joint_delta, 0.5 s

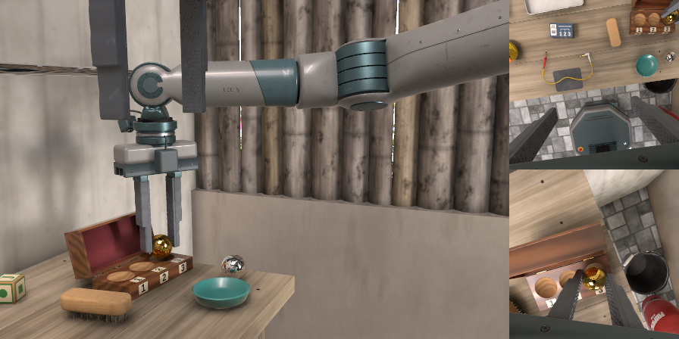R joints 75 29 -75 56 -105 89 -123, 772 -304 51, 0 0 -100, -52 -85 0, 39. L joints 100 13 -83 91 -80 99 -100, 584 -21 289, 0 0 -100, 0 -100 0, 128. Torso joints 640. Camera 313 408 303, 37 -92 -16, -93 -37 -1

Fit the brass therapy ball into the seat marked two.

R502458493486496498528462 L500500500500500500501500
